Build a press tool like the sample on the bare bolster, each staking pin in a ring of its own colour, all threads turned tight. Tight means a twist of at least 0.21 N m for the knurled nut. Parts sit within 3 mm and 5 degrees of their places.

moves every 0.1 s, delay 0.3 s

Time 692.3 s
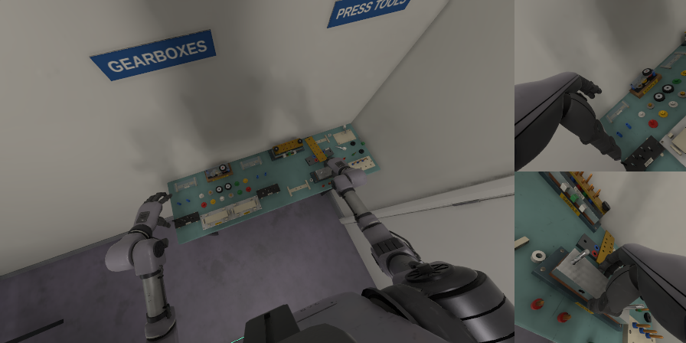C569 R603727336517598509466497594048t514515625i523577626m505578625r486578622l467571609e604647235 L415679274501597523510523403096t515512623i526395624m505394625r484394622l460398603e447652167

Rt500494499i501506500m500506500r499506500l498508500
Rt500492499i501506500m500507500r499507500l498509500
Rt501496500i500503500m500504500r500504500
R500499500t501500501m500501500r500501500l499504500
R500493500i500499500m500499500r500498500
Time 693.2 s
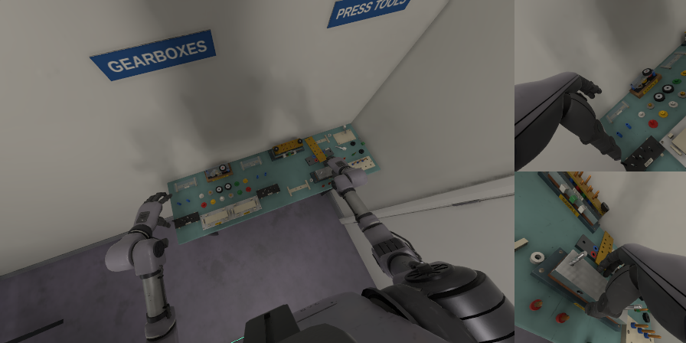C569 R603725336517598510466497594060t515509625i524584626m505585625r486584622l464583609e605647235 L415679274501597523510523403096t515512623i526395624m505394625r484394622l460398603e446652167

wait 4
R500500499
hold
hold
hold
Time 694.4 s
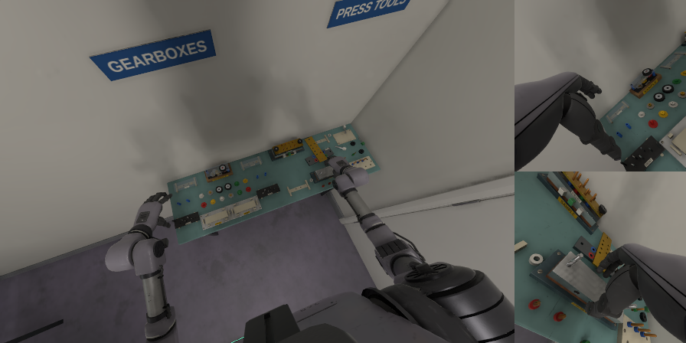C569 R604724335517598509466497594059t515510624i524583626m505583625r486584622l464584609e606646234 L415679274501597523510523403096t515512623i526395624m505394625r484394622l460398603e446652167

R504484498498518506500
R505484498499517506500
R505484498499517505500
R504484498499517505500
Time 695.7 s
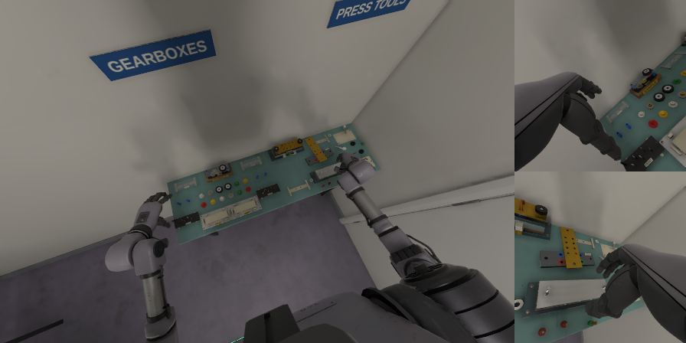C569 R607707333500600500526500597058t515510624i524583626m505583625r486584622l464583609e614642231 L415679274501597523510523403096t515512623i526395624m505394625r484394622l460398603e446652167

B487479530
B482471543
B478463554
B475456563
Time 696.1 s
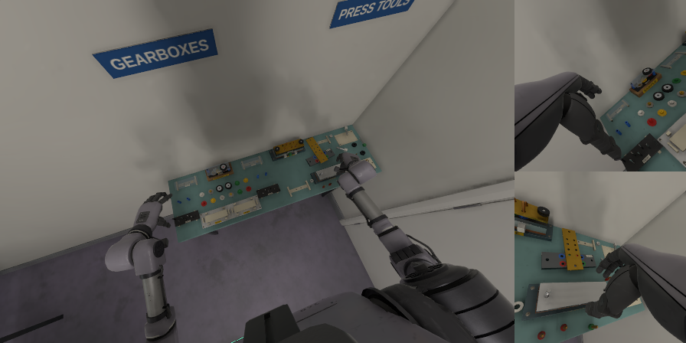C568 R601704337500600500525500597058t515510624i524583626m505583625r486584622l464583609e609638233 L410675275501597523511523403096t515512623i526395624m505394625r484394622l460398603e441648169

B472450572
B470445579
B469444580
B469442583
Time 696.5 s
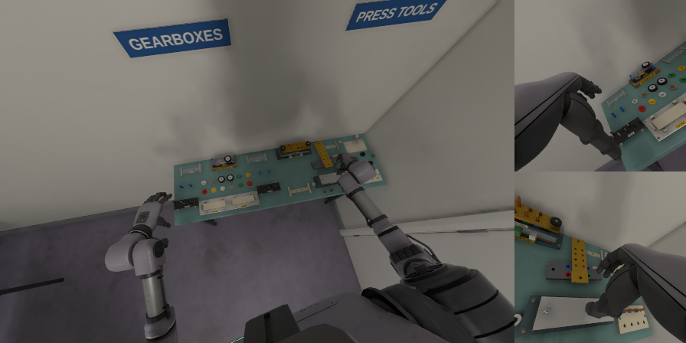C569 R607706339500600500523500597058t515510624i524583626m505583625r486584622l464583609e616640234 L417677274501597523513523403096t515512623i526395624m505394625r484394622l460398603e448650170

B469443581
B470445579
B472450573
B474453568
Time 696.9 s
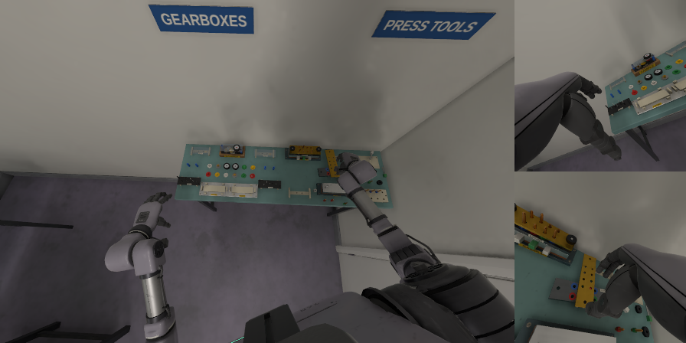C569 R601708337500600500523500597058t515510624i524583626m505583625r486584622l464583609e609642233 L411679272501597523513523403096t515512623i526395624m505394625r484394622l460398603e442653168

B478461556
B481468547
B486477535
B491485523
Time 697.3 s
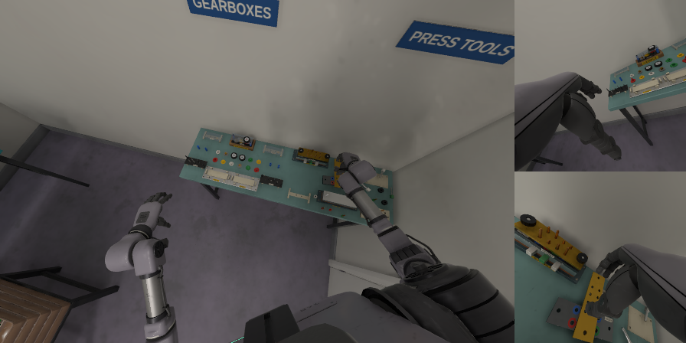C569 R600704333500600500524500597058t515510624i524583626m505583625r486584622l464583609e607638229 L409675270501597523512523403096t515512623i526395624m505394625r484394622l460398603e439649165

B496493510
hold
hold
hold
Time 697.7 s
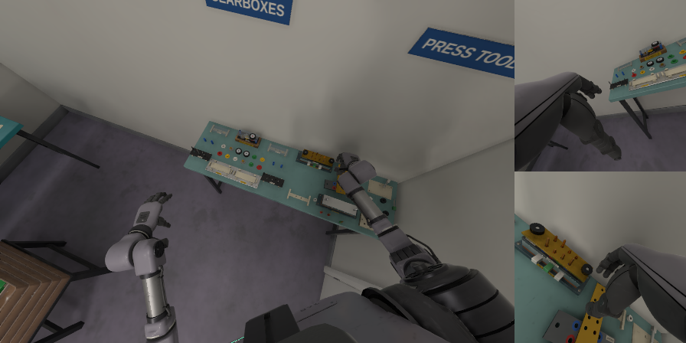C569 R602706336500600500526500597058t515510624i524583626m505583625r486584622l464583609e608640233 L410678277501597523510523403096t515512623i526395624m505394625r484394622l460398603e440651169

hold
hold
hold
Ri500501500
Rt500495501i501507501m500504501r501494499l500499500
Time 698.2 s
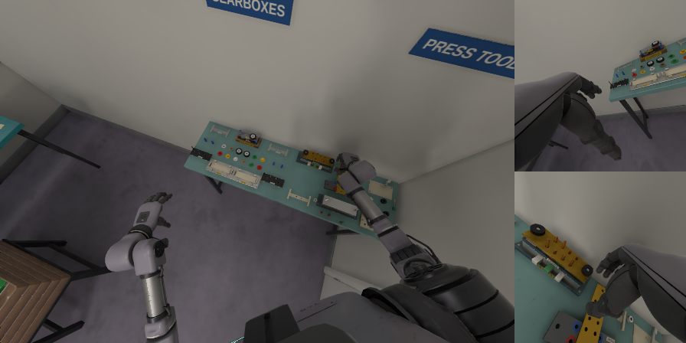C569 R602706336500600500526500597058t515510624i524583626m505583625r486584622l464583609e608640233 L409678277501597523509523403096t515512623i526395624m505394625r484394622l460398603e440651170

Rt500487501i501515501m500511501r502473488l504483499
Rt500481499i501515499m500518500r503461469l508461485
Rt500484498i501513497m500518499r502467455l508459463
Rr501485460l504475456
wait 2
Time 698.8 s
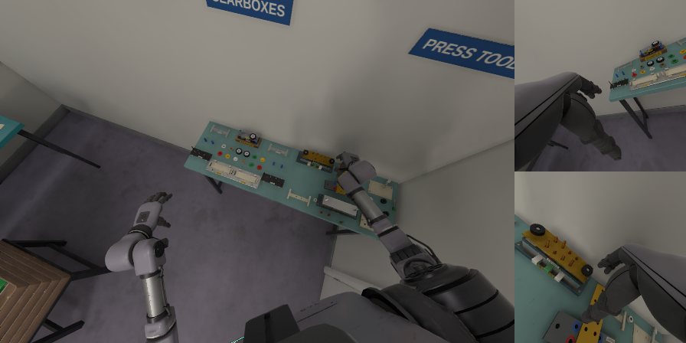C569 R602706336500600500526500596090t515494625i525599626m505598626r489548598l471551601e608640233 L409678277501597523509523403096t515512623i526395624m505394625r484394622l460398603e440651170

Rr500500497l500500495
R501502499500504500500t500507501i500500499m500497500l500501497
R504505498500512500500t500511501i500496499m500493500
R506508497500518500500t500512501i499494499m500490500
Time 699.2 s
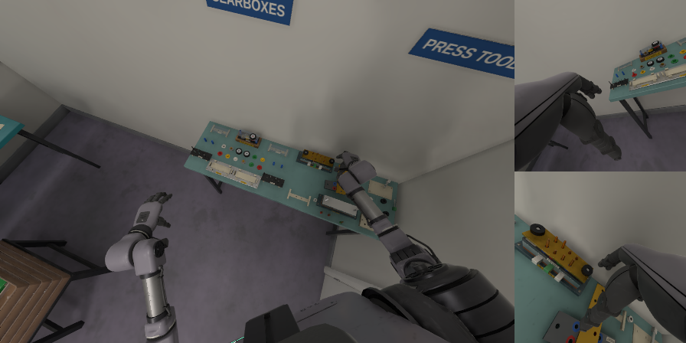C569 R602706336500600500526500596096t515488623i525601626m505606625r489540567l473537563e608640233 L409678277501597523509523403096t515512623i526395624m505394625r484394622l460398603e440651170

R506508497500520500500t500511500i499493499m500489500
R506508497500520500500t500505500i499493499m500490500
R506508497500520500500t500505500m500495500
R506509496500520500500i500495500m500495500
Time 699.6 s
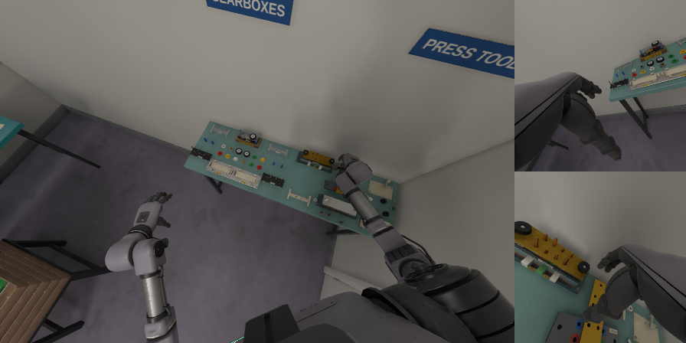C569 R603708335500600500543500590081t515500624i525594626m505597625r489540566l473538560e605642233 L409678277501597523509523403096t515512623i526395624m505394625r484394622l460398603e440651170

R506508496500520500500t500506500i500498500m500498500l500500499
R507508496500520499500t501514500i500494501m500494500r500500498l500500498
R507508497500520499500t501500500i500499500m500498500r500501500l500500499
R506508497500520500500t500496500r500500501l500500501
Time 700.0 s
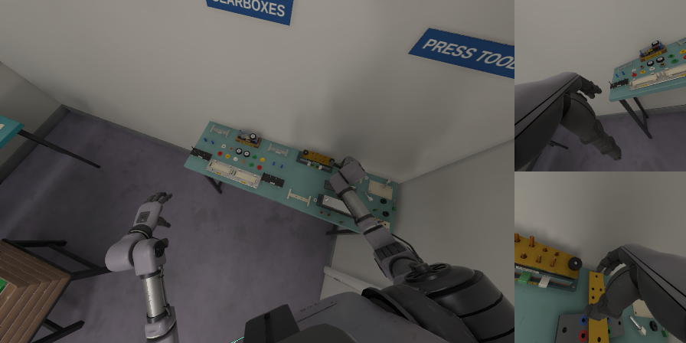C569 R606712333499600500566500575067t515506624i524587625m505589625r489540566l473538560e599645234 L409678277501597523509523403096t515512623i526395624m505394625r484394622l460398603e440651170

R506508497500520500500r500500501l500500501
R507509496500520500500
R506508497500520500500
R506508497499520500500
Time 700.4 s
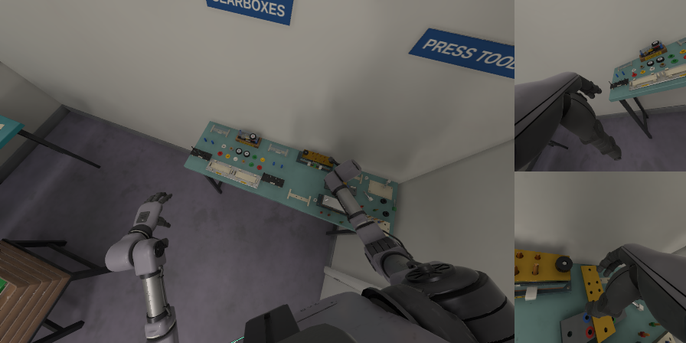C569 R608715332499600500585500553062t515509625i524586625m505586625r489540566l473538559e594647238 L409678277501597523509523403096t515512623i526395624m505394625r484394622l460398603e440651170

R506508497499520500500
R506508497500520499500
R507509496500520499500
R506508496500520500500
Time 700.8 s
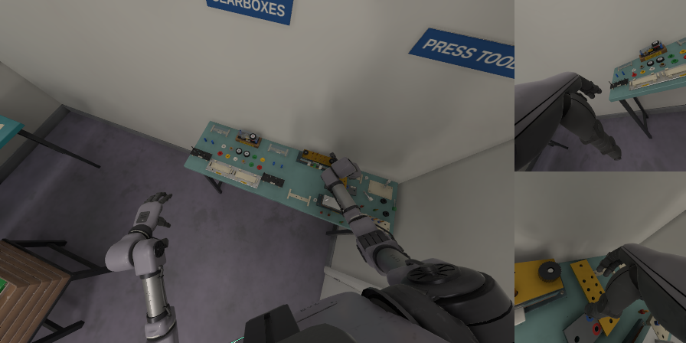C569 R611718330499600500596501527063t515508624i524586625m505586625r489540566l473538560e589648243 L409678277501597523509523403096t515512623i526395624m505394625r484394622l460398603e440651170

R507508496500520500500
R507508497500520500500
R506508497499519500500
R505506498499516500500
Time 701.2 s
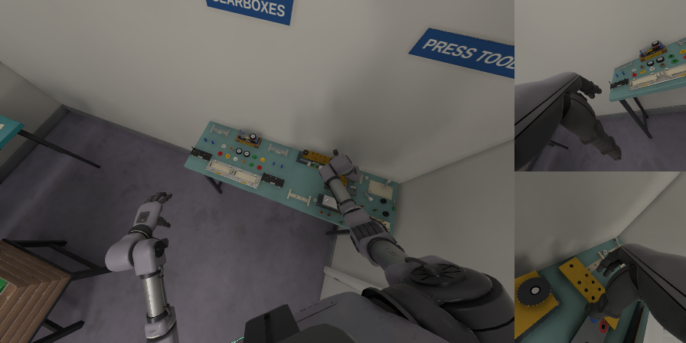C569 R614722329500600501600500498063t515508624i524586625m505586625r489540566l473538560e585648250 L409678277501597523509523403096t515512623i526395624m505394625r484394622l460398603e440651170

R502503499
hold
hold
hold
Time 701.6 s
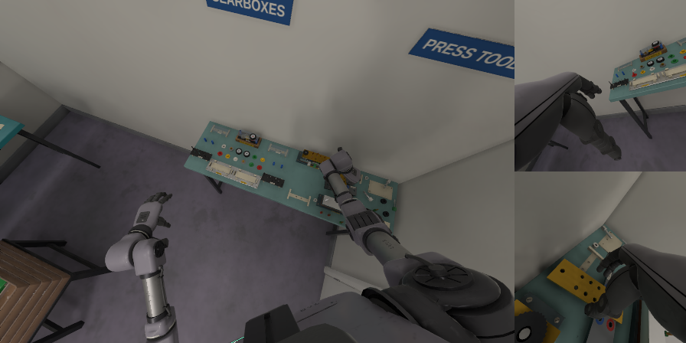C569 R616725328500600500597500474063t515508624i524586625m505586625r489540566l473538560e582646258 L409678278501597523509523403096t515512623i526395624m505394625r484394622l460398603e440651169

R500507499
R500514498
R500516498501500500500
R500512500
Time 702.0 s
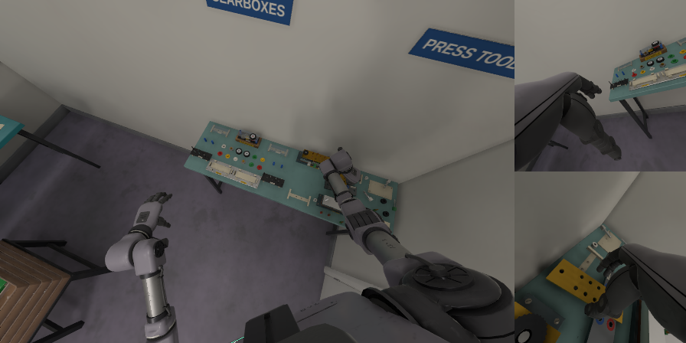C569 R616725328500600500597500474063t515508624i524586625m505586625r489540566l473538560e582646259 L409678277501597523509523403096t515512623i526395624m505394625r484394622l460398603e440651170

R500507500
hold
hold
Rt500502500i500498500m500498500
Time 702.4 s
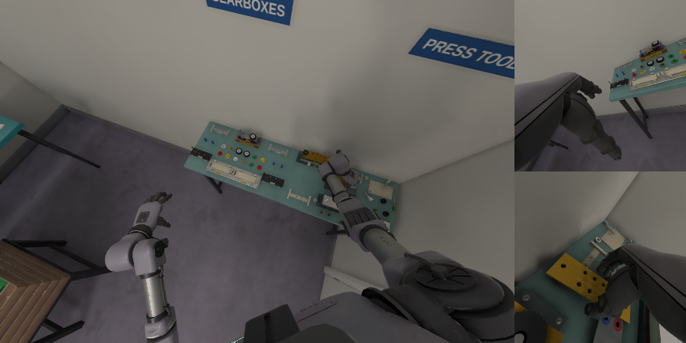C569 R616731327500600501597500474063t515508624i524586625m505586625r489540566l473538560e579646261 L409678277501597523509523403096t515512623i526395624m505394625r484394622l460398603e440651170

Rt500505500i499494500m500495500
Rt500509500i499491500m500492500
Rt500510500i499490500m500490500
Rt500511500m500489500
Rt500497500i500501500m500498500
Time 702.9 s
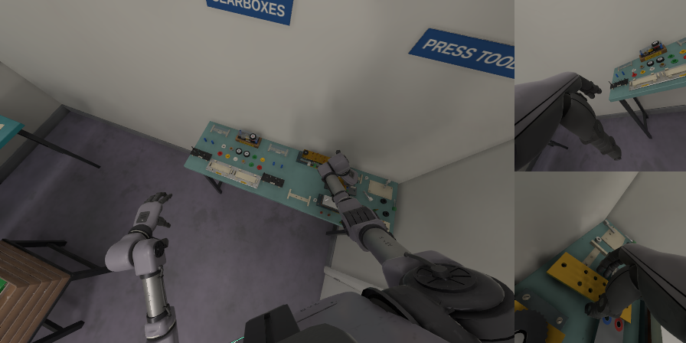C569 R616731327500600501597500474059t515510624i524583625m505584625r489540566l473538560e579646261 L409678277501597523509523403096t515512623i526395624m505394625r484394622l460398603e440651170

Rt501513498i500493499m500494498r500500499l500500499
Rt502530492i499486497m500488495r500500497l500500497
Rt504542486i498480495m500482493
Rt504540487r500500497l500500498
Rt504541486i498478495m500479493r500500497l500500498
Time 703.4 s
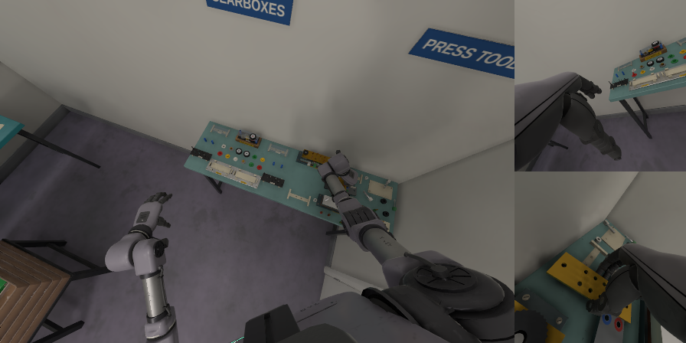C569 R616731327500600501597500474047t515514625i523576625m505576626r489540566l473538559e579646261 L409678277501597523509523403096t515512623i526395624m505394625r484394622l460398603e440651170

Rr500500497l500500498
Rr500500497l500500498
R500497500
R500486501r500501497l500501498
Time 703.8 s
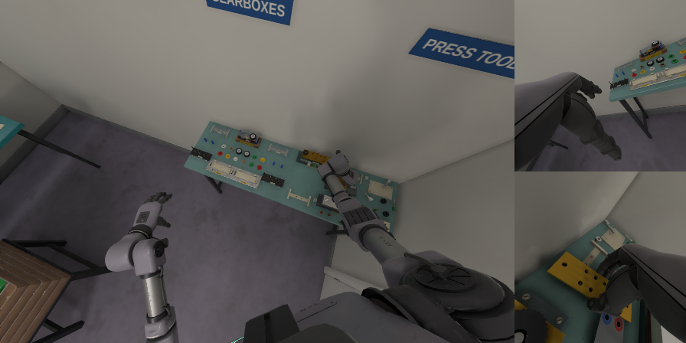C569 R616731327500600501597500474044t515517624i523576625m505576625r489540562l473538556e579646261 L409678277501597523509523403096t515512623i526395624m505394625r484394622l460398603e440651170

R500472501
R496458499500496500500
R489452495500492500500t505540487r500501499l500501498
R479463491499486500500
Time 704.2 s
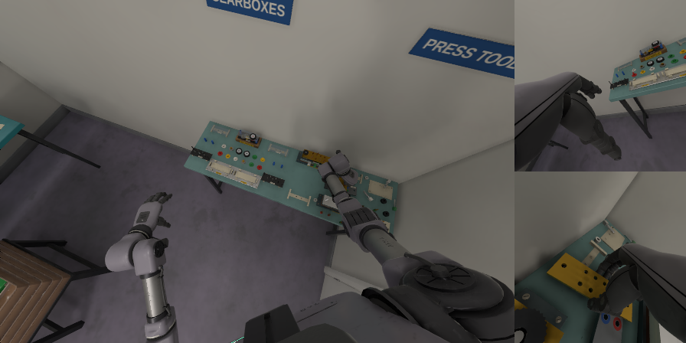C569 R616729327500600501597500474044t514517624i523575625m505576625r488540558l473538554e580646260 L409677277501597523509523403096t515512623i526395624m505394625r484394622l460398603e440651170

R473478489499482500500t505539487i498479495m500480494r500501499
R470490488500480500500
R470496488500480500500t505538488i498480495m500481494r500501499l500501500
R471499489500480500500t505537488
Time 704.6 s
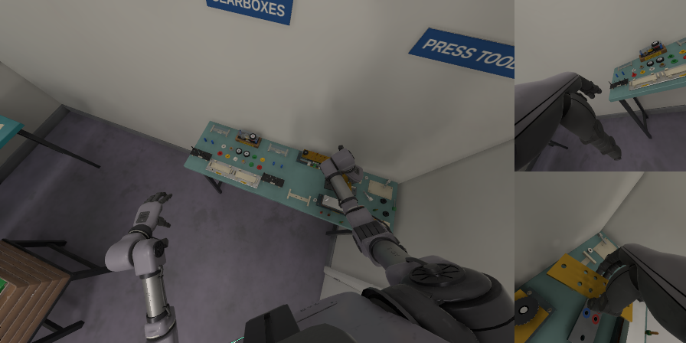C569 R612713325500600501599500484044t514517625i523575625m505576625r488542557l472539551e587648248 L409678277502597523509523403096t515512623i526395624m505394625r484394622l460398603e440651170

R471500489500480500500m500482494
R471500488500480500500t505536489i498481496
R470499488500480500500
R470498489500480501500
